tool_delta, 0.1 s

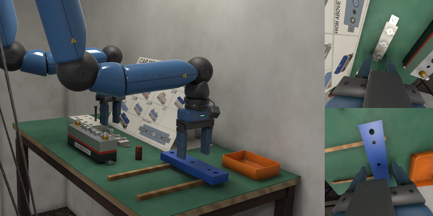R 101 351 1090, 0 100 0, 81 0 59, 74. L -165 351 1404, 0 100 0, -67 0 -74, 42. Base. Camera 415, 1 21 98, 100 -4 0

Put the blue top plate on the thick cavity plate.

R501500509 L500500500 B500500500
